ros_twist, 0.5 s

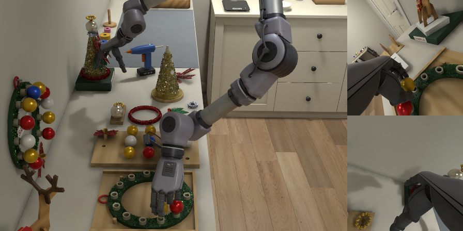R 615 96 164, 0 0 -100, 100 0 0, 96, tips 15 -12 123, 26 105 124, 5 106 125, -16 106 122, -40 102 103. L 140 666 77, 0 0 -100, 17 -99 0, 32, tips 15 -24 124, 23 -72 125, 5 -70 125, -12 -43 56, -28 -40 51. Base. Camera -259 1549 935, 33 -80 -51, -92 -39 1

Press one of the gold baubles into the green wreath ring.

right_twist: {linear: {x: 0.000, y: 0.000, z: 0.000}, angular: {x: 0.00, y: 0.00, z: 0.00}}
right_gripper: {position: 0.096}
right_thumb: {thumb_x: 0.000, thumb_y: 0.000, thumb_z: 0.000}
right_index: {index_x: 0.000, index_y: 0.000, index_z: 0.000}
right_middle: {middle_x: 0.000, middle_y: 0.000, middle_z: 0.000}
right_ring: {ring_x: 0.000, ring_y: 0.000, ring_z: 0.000}
right_little: {little_x: 0.000, little_y: 0.000, little_z: 0.000}
left_twist: {linear: {x: 0.000, y: 0.000, z: -0.023}, angular: {x: 0.00, y: 0.00, z: 0.00}}
left_gripper: {position: 0.018}
left_thumb: {thumb_x: 0.000, thumb_y: 0.000, thumb_z: 0.000}
left_index: {index_x: 0.000, index_y: 0.000, index_z: 0.000}
left_middle: {middle_x: 0.000, middle_y: 0.000, middle_z: 0.000}
left_ring: {ring_x: 0.000, ring_y: 0.000, ring_z: 0.000}
left_little: {little_x: 0.000, little_y: 0.000, little_z: 0.000}
cmd_vel: {linear: {x: 0.000, y: 0.000}, angular: {z: 0.000}}
